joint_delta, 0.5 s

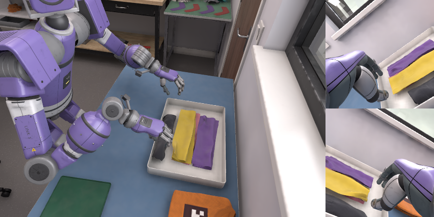R joints 37 30 -26 134 5 -80 45, 485 -130 140, 31 13 -94, 95 -5 30, 39, tips 15 20 124, 21 74 125, 4 74 125, -13 75 122. L joints 41 38 -31 136 5 -83 46, 477 151 141, 30 0 -95, -95 1 -30, 39, tips 15 -20 124, 21 -74 126, 4 -74 126, -12 -75 122. Torso joints 430. Base. Camera 582 -604 762, -14 71 -69, 97 23 3

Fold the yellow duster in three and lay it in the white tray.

R500501502505502495500513t500492500i500508500m500508500r500508500 L499501501505499497501511t500508500i500493500m500493500r500493500 B500500500
